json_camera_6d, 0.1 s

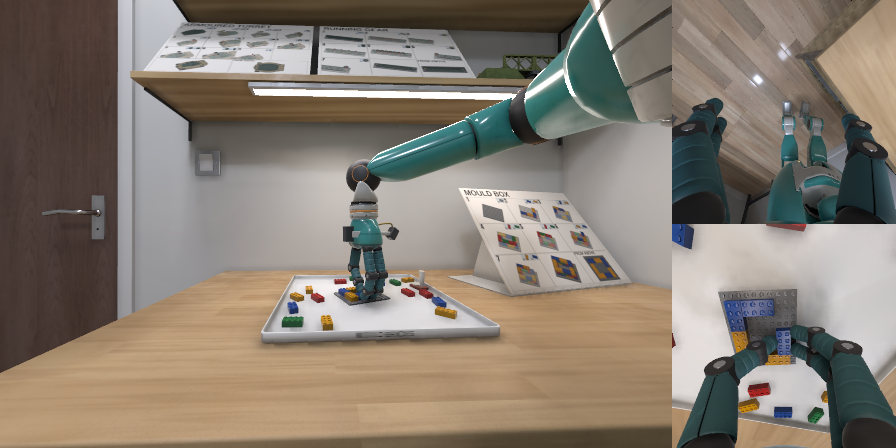R 59 137 463, 1 100 -1, 42 -2 -91, 13, tips 0 -15 145, 12 14 147, -12 14 147. L -377 -57 59, 0 100 0, 70 0 72, 126, tips 0 75 145, 12 -74 147, -12 -74 147. Base. Head -46 0. Camera 162, 0 -100 0
{"right": {"position": [0.059, 0.137, 0.463], "rotation": [0.908, -0.002, 0.419, 0.419, -0.017, -0.908], "gripper": 0.013, "thumb": [0.000, -0.015, 0.145], "index": [0.012, 0.014, 0.147], "middle": [-0.012, 0.014, 0.147]}, "left": {"position": [-0.377, -0.057, 0.059], "rotation": [-0.718, 0.001, 0.696, 0.696, 0.001, 0.718], "gripper": 0.126, "thumb": [0.000, 0.075, 0.145], "index": [0.012, -0.074, 0.147], "middle": [-0.012, -0.074, 0.147]}, "base": [0.000, 0.000, 0.000], "head": [-0.800, -0.001]}

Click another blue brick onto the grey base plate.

{"right": {"position": [0.059, 0.136, 0.464], "rotation": [0.908, -0.002, 0.419, 0.419, -0.016, -0.908], "gripper": 0.000, "thumb": [0.000, -0.012, 0.144], "index": [0.012, 0.012, 0.146], "middle": [-0.012, 0.012, 0.146]}, "left": {"position": [-0.377, -0.057, 0.059], "rotation": [-0.718, 0.001, 0.696, 0.696, 0.000, 0.718], "gripper": 0.126, "thumb": [0.000, 0.075, 0.145], "index": [0.012, -0.074, 0.147], "middle": [-0.012, -0.074, 0.147]}, "base": [0.000, 0.000, 0.000], "head": [-0.798, -0.001]}
